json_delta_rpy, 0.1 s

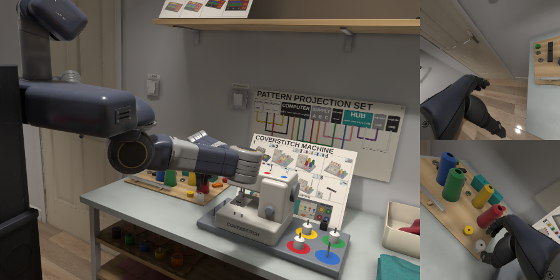R 589 -210 79, 0 0 -100, 100 7 0, 40, tips 15 19 124, 23 75 126, 6 74 125, -10 41 66, -21 39 59. L 488 271 251, 0 0 -100, -86 -50 0, 96, tips 15 12 123, 21 -106 124, 4 -106 125, -13 -107 122, -28 -104 102. Base. Camera -527 -616 579, 92 31 -25, 34 -94 6

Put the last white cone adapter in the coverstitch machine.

{"right": {"position": {"x": -0.1, "y": 0.0, "z": -5.7}}}
